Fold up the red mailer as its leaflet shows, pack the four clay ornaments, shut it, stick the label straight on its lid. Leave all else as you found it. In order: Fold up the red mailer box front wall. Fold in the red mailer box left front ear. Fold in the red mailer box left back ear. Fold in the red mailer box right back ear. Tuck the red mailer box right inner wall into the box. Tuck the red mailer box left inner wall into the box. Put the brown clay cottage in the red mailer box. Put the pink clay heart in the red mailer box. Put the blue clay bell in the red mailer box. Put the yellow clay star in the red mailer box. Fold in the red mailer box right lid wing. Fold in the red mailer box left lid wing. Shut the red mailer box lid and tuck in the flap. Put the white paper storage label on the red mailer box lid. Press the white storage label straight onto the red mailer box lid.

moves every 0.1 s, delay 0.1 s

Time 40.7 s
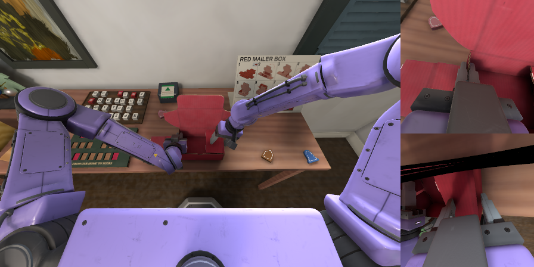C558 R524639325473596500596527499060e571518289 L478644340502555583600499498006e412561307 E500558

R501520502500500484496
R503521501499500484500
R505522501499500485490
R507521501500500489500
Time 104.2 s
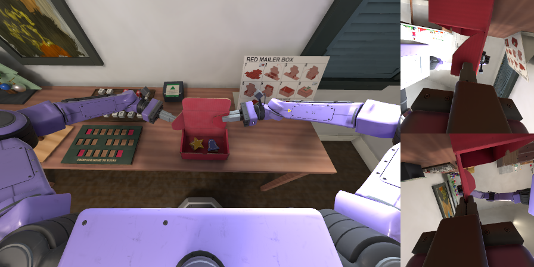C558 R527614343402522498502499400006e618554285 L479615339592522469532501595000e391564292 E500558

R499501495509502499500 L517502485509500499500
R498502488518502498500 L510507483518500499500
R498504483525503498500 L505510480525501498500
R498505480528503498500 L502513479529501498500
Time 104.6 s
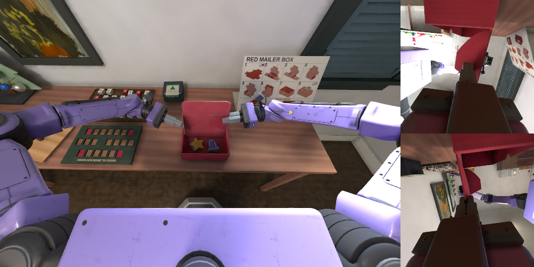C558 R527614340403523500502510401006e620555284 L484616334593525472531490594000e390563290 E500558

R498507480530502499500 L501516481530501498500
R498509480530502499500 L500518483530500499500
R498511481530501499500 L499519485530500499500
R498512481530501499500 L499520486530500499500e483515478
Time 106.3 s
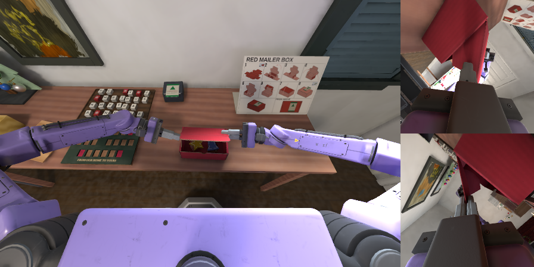C558 R526622327404520519502573432006e631567267 L481622324592539489538425554000e378567275 E500558

L513453491
L529466486
L540480482501500499500e507491511
L534497477506500497500e501503504
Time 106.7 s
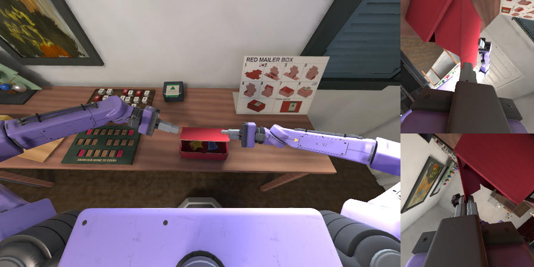C558 R526622327404521519503573432006e631567268 L483607322591540488540424551000e377561272 E500558

L520512475512500495500
L506521477518500493500
L500524482521501491500
L499527487523501491500
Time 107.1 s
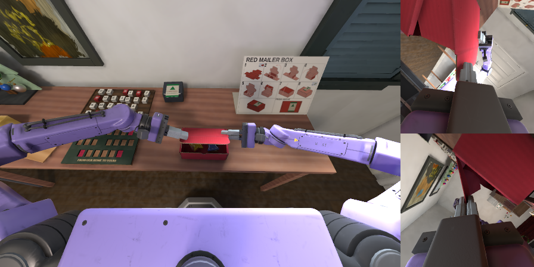C558 R526622327404520518503573432006e631567268 L492608315592538493537418543000e376564271 E500558

R500499500500501501500 L500530492523501491500
R500499500500501501500 L500532498522500492500
R500500499500501501500 L500534505520500493500
R499501498501501501500 L500532510518500494500
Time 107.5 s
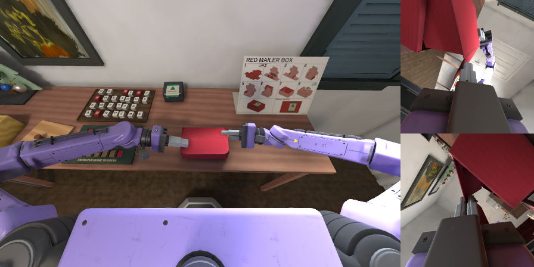C558 R526623327404521519504576435007e631568268 L492616312596528500527406520000e374572267 E500558

R500503497503501502500 L501530511515500496500
R500506495507500502500 L501528508510500498500
R499509493513499501500 L500524503
R499511492517499500500 L499520498
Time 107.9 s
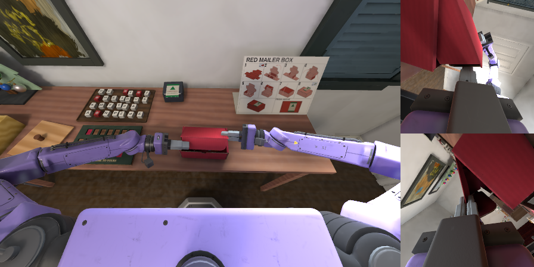C558 R526624326404519521502579438006e632569266 L492624314598521504521402503000e375579269 E500558

R499511492517499499500 L499517495
R499511493515499499500 L499512494
R499509494513498499500 L499508495
R499508495510498500500 L500505497
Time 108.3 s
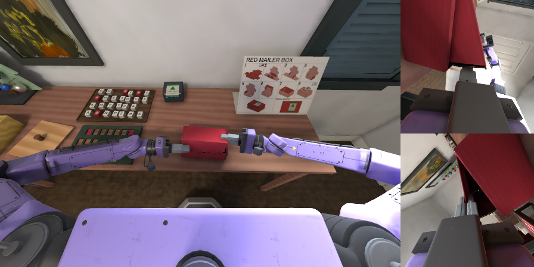C558 R526627324404516525502588453006e633573265 L492630313598521505521402501000e375581269 E500558

R500507496508499500500 L500503498
L500501499
hold
hold
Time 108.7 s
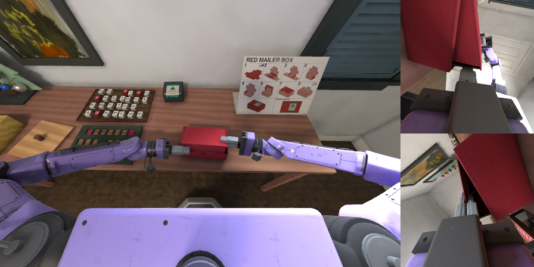C558 R526629323404514525503593462006e633575264 L492631312598521505521402501000e375581269 E500558

hold
hold
R500502499500499498510 L494499494
R501504499500497495508 L486497488
R500503498499494488500 L475495484
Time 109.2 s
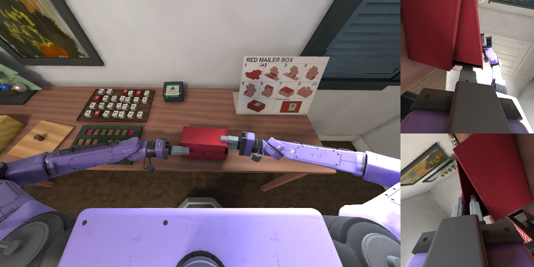C558 R526629323404514525504593463017e633575264 L491631311598521505521402501000e375581268 E500558

R501503498498491480503 L465493486
R501502499498489473500 L458493491
R502501500498488468506 L453493496
R504501501498487465500 L452494503
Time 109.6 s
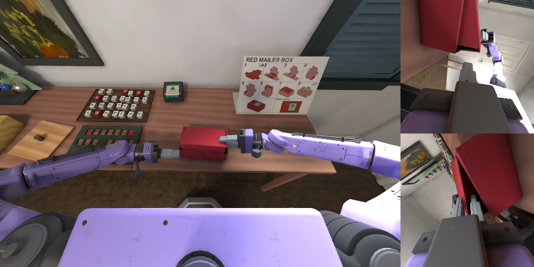C558 R526630322407535515527589463021e631568267 L480629307598521505521402501000e371578257 E500558

R506501502498487464504 L454495510500500499528
R507501502498487464500e440415530 L467496526500496499500
R508500502498487464503e430420524 L481497542500491499500
R508500501497487464500e421428518 L493499553500488499500
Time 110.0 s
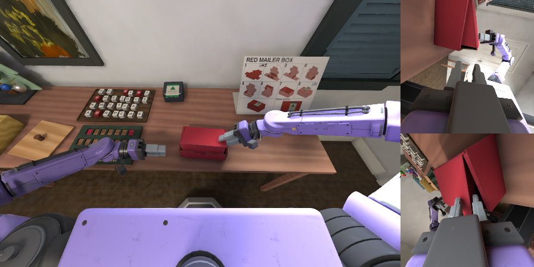C558 R527630322426567501563570468029e619543278 L467627312598521507521402501028e369576248 E500558

R508499501497487464507e415437513 L498499559501486499500
R509499500497487464500e413448507 L499500560501485498500
R510498500498487465512e415460503 L499499561501484498500
R510498500498489470500 L499500561501484498500
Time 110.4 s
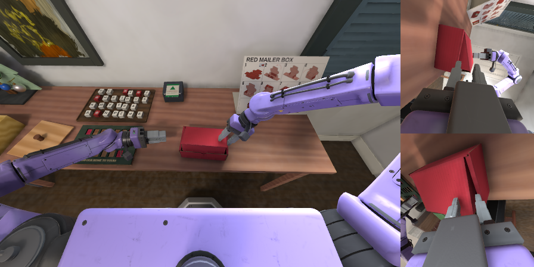C558 R530630322458590490589538477048e594521283 L466627330596519521518402504028e371577256 E500558

R509498500499491476507 L499500561501484499500
R506501499499494484500 L499500561500484499500
R504504498500496490500 L499500561500484499500e512512527
R502509497500497493500 L499500561500484499500
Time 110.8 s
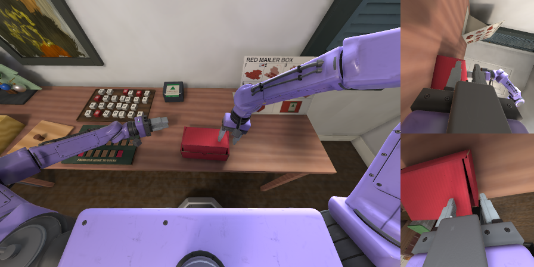C558 R533629322484598485598514485056e574514283 L465627349591517537516401506028e374578266 E500558

R501512496501497494500 L499500560501484499500
R500514496502497493500 L498500560501484499500
R500514497502497493500 L498500560501484499500
R500513498502498494500 L498500561501484499500
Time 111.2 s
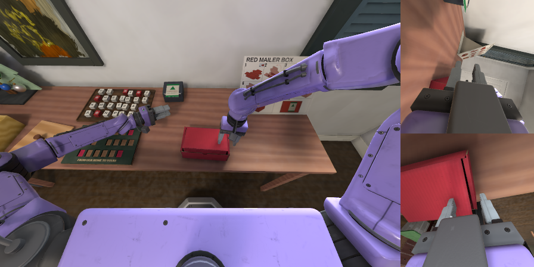C558 R533632321492599486599507488055e568514283 L465627368584515552513401508028e378582274 E500558

R500511499501498495500 L498500557500485499500
R500509500501499496500 L498501542500489499500
R500508500500499497500
R500505500500499498500
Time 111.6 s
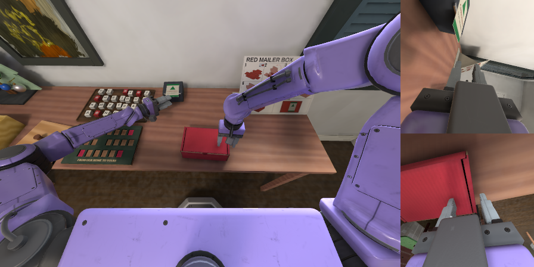C558 R533636321497599488600501490056e562515284 L464627385576514563511401509028e384586282 E500558

L500500503
hold
hold
hold
R500491500 L500508505
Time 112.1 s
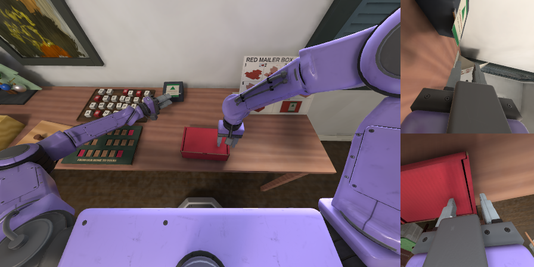C558 R533636321498599488600501491055e560515285 L464627386575514565511401509028e385587283 E500558

R499480500500500499500 L499516511
R496471504501500499500 L499523515
R492470507502500500500 L499524517
R486473512503500500500 L498520520
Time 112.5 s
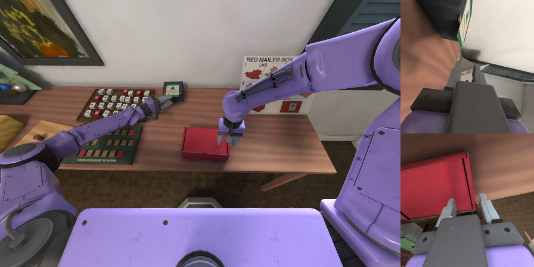C558 R532632321499599488600500491055e561513282 L464631389575514565511401509028e387589285 E500558

R481477517504500500479 L498515524500500500500
R478479520504500500500 L498509528
R477480521504500500500 L498504528
R477480521505500500500 L499501521
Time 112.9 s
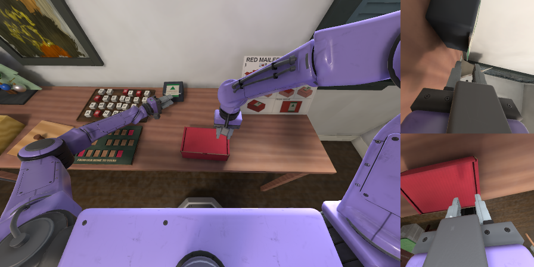C558 R527624326499600492600500491034e559511279 L463636396575514564511401509028e394592291 E500558

R477480521505500499500 L499498512500500500472
R476480521505499499500 L500497504
R477481520505499500500 L500496501
R484486514 L500496500
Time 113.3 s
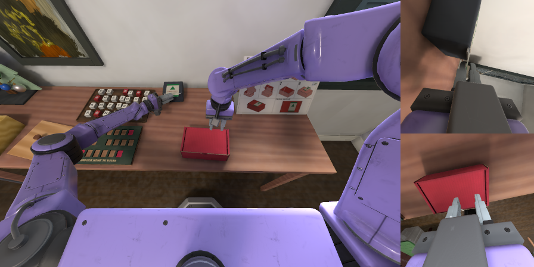C558 R520617333500600497600500491034e554511278 L463636401575514564510401509002e398592294 E500558

R492492508502500500500 L500498499
R497497503 L500498498
L500497497
L500494493
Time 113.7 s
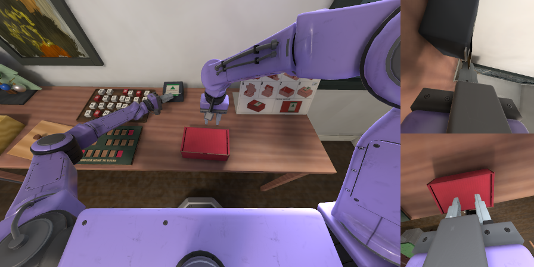C558 R516614337500600500600500492034e552511278 L463635401576512564509401509001e397592294 E500558

L501488488
L501477479
L503467469
L507466459502501498500
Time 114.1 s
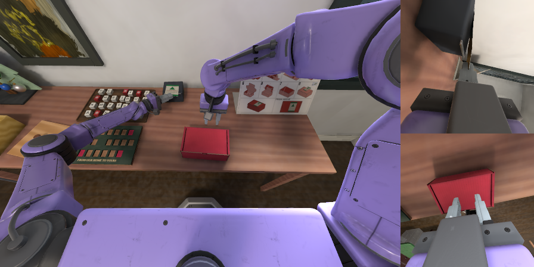C558 R516614337500600500600500492034e552511278 L463632398575514564510401509000e394590291 E500558

L512474450505502495500
L517484444507503492500
L519490441508503490500
L522494440507503491500
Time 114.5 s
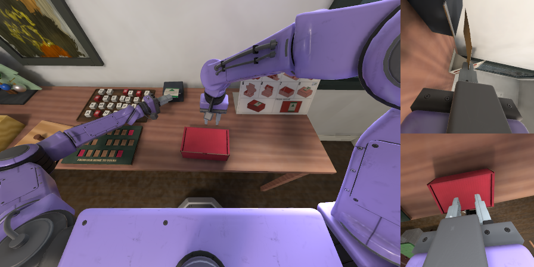C558 R516614337500600500600500492034e552511278 L466623384576508564507400505000e384589281 E500558

L524496439507503492500
L529497441505503494500
L532498443503503496500
L535498445501503498500
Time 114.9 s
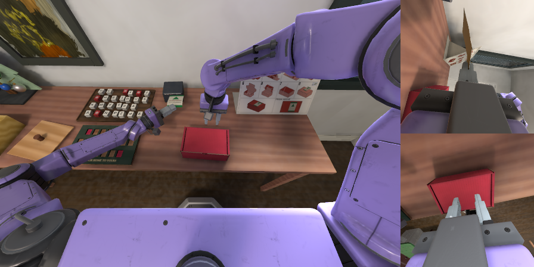C558 R516614337500600500600500492034e552511278 L474621364579497562498400498000e379595270 E500558

L536498445501503499500
L538498445500503500500
L538498447500503500500e505527476
L538499451500503501500e511534474
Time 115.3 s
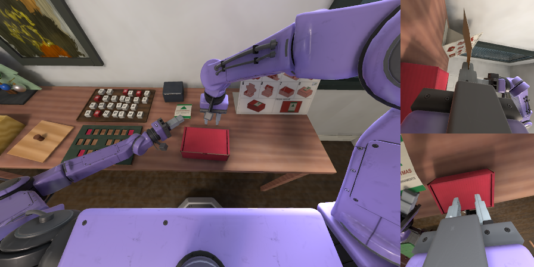C558 R516614337500600500600500492034e552511278 L485621347580495559496400497000e379600262 E500558

L538499457500503501500e517541472
L535499462e516534479
L532498468500502501500e511517496
L529499472500502501500e504501513
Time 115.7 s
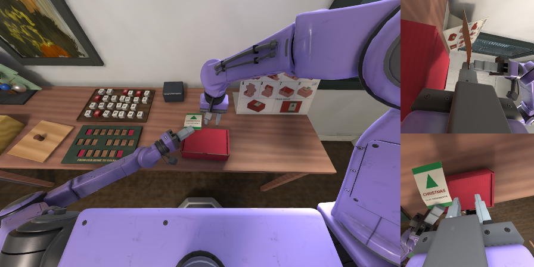C558 R516614337500600500600500492034e552511278 L497621332582496557497400498000e383612254 E500558

L529500475499502502500e502494524
L533501472e505493532
L538502467498501503500e510495537
L532502471498501503500e511497531
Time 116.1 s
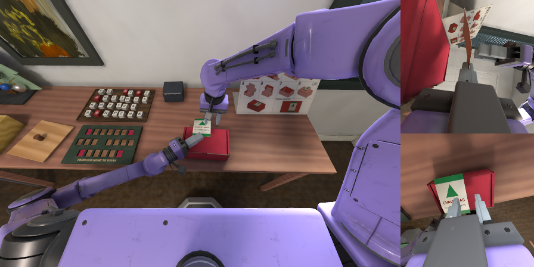C558 R516614337500600500600500492034e552511278 L506620323583497556497400498000e384612259 E500558

L520503481e507497520
L508502492499501502500e503498509
hold
hold
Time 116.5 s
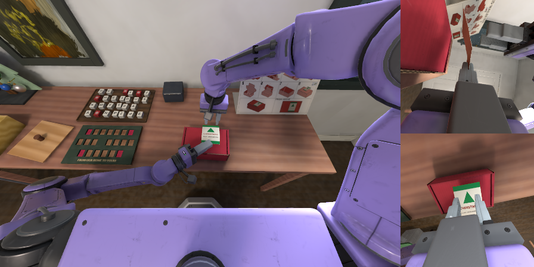C558 R516614337500600500600500492034e552511278 L514621316583500555500400500000e387611267 E500558

hold
hold
R501508500 L500508499e500500500
R501518500 L500515499500501500500e501500501
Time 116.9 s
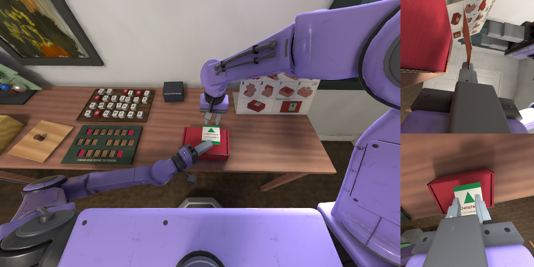C558 R516614337500600500600500492034e552511278 L514621316584500555500400500000e387611268 E500558

R501527500 L500521499e502500503
R501531501 L500522500e502500504
R501532501 L500520500e502501503
R500532500 L500516500
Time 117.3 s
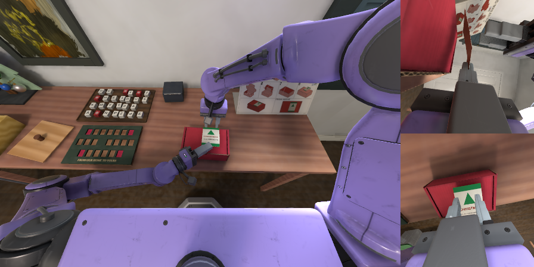C558 R516621337500600500600500492034e551514281 L514626315584500554500400500000e388611268 E500558

R500530499 L500512499
R500528499 L500508500
R500524499 L500505500
R500520500
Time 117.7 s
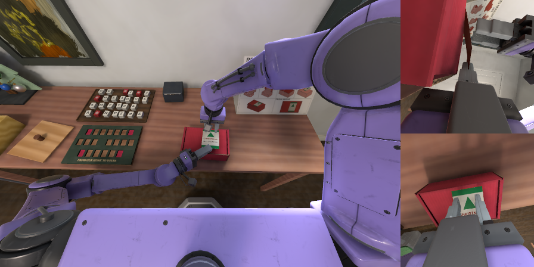C558 R516631337500600500600500492034e548518285 L514631315584500554500400500000e388612268 E500558

R500516500
R500512500 L500500500500500500514
R500507500 L499498499
L499497499
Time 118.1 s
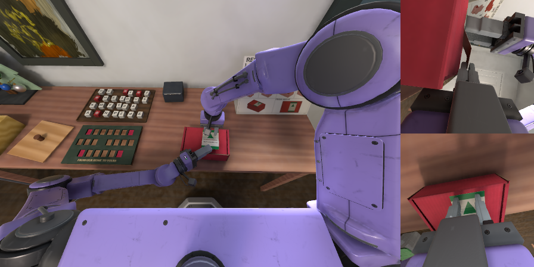C558 R516636337500600500600500492034e547520288 L514631315584500554500400500014e388612268 E500558

L498497499
L496496498
L492497494
R500504500 L487497490
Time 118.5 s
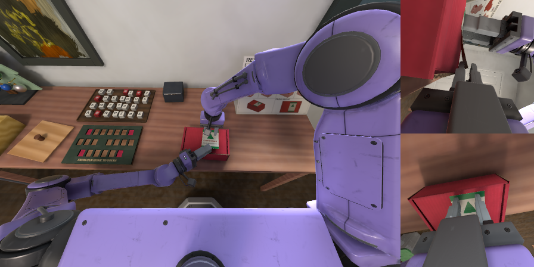C558 R516636337500600501600500492034e546520288 L514630315584500554500400500014e388612269 E500558

R500498500 L483499486
R500492497 L478499485
R499489485 L471498489500501500500
R498488473 L464496495501503500500
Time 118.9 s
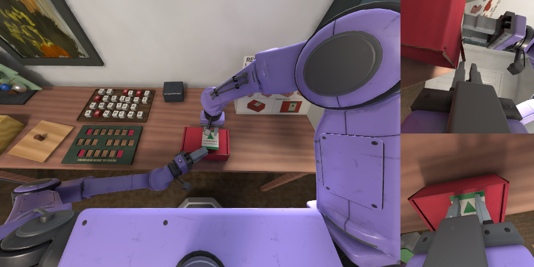C558 R516636337500600500600500492034e547520287 L509630311584500554500400500014e383608264 E500558

R498497470 L459495500501504500500
R498507477 L457495504500505500500
R499513487e499502501 L457495506500505500500
R500513495e499505505 L457495507500505500500
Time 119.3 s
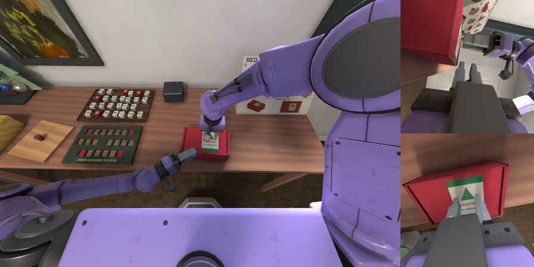C558 R515634329500600500600500492034e546516283 L497628310586500551500400500014e376596259 E500558

R500509498 L458495509500505499500
R500504499 L458495511500505499500
R500498499 L459496515499505500500
R500492496 L460496518499506500500
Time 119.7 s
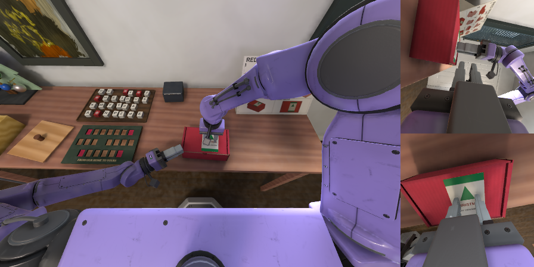C558 R515636328500600501600500492034e546517284 L483627313588500547500400499014e371584252 E500558

R499488484 L460495519499506500500
R498488471 L463495517500506500500
R498497469 L473496511
R499507476e499497495 L485498506
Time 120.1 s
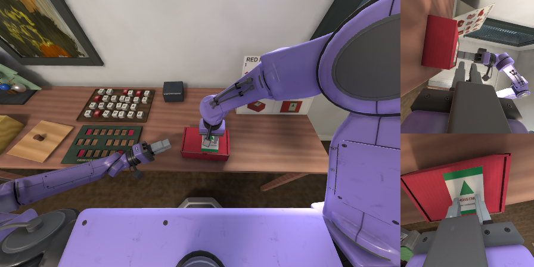C558 R515634323500600500600500492034e546514280 L470625319591500541500400500014e369578248 E500558

R499513487e500503504
R500514494e502506509
R500510498e501505507 L500500501
R500505499
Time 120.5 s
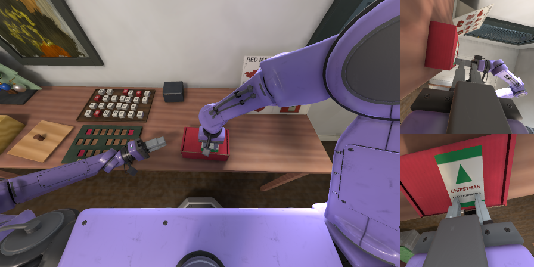C558 R514636318500600500600500492034e546514279 L466625320592500539500400500014e369577247 E500558

hold
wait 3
L500500501
L500500502
hold
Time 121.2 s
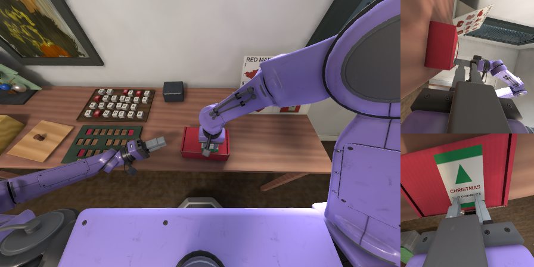C558 R514637318500600501600500492034e546514280 L466625321592500539500400500014e369577247 E500558

hold
hold
hold
R502483500 L500500500500500500540
R506463501499500500536 L500500500500500500540
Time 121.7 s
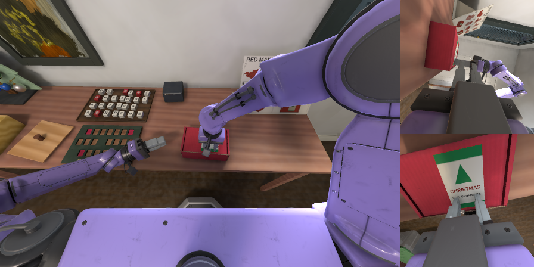C558 R514636318500600501600500492034e546514280 L466625321592500539500400500014e369577248 E500558

R519452507 L500500500500500500537
R535456512
R550467518
R559475523
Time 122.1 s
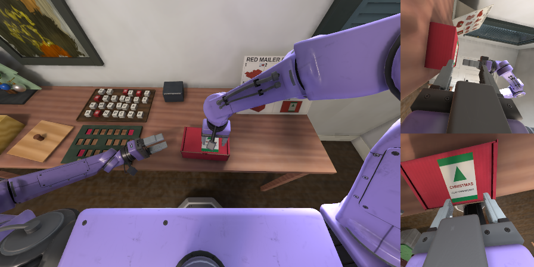C558 R519625319500600501600500492070e555508274 L466624321592500539500400500060e369577247 E500558

R564480525
R567481525
R568481524
R565482523e540502495
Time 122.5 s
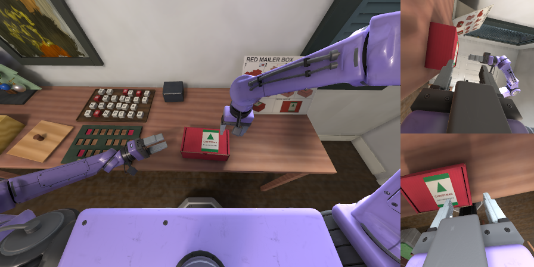C558 R538617326500600500600500492070e569506271 L466625321592500539500400500060e369577247 E500558

R547487517
R527493510
R511498504 L500500500
hold
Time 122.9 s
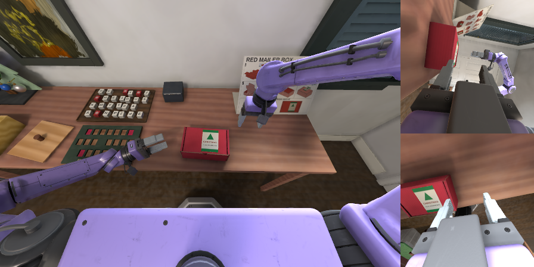C558 R555613332499600500600501492070e579507270 L466625321592500539500400500060e369578247 E500558

hold
hold
hold
hold
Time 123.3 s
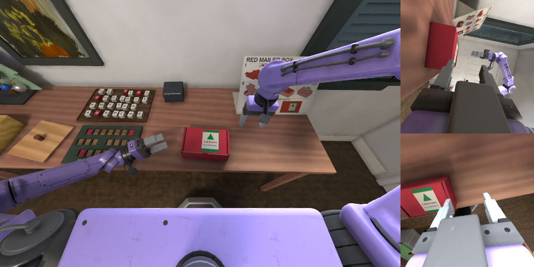C558 R556612333500600500600500492070e579507270 L466625321592500539500400500060e369578247 E500558

hold
hold
hold
hold
